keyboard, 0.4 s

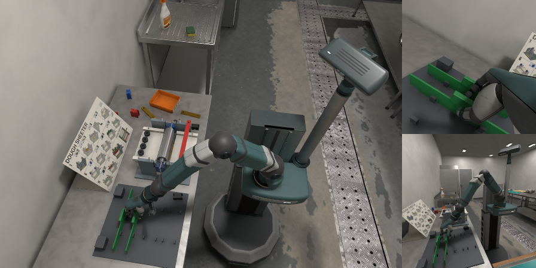R -285 1230 427, -7 96 -28, -99 -3 15, 16, tips 15 26 125, 15 69 126, 7 44 67. Base. Camera 1305, 2 80 59, 100 -2 0

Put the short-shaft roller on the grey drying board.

> r7 index 0 -1 0 middle -1 0 4
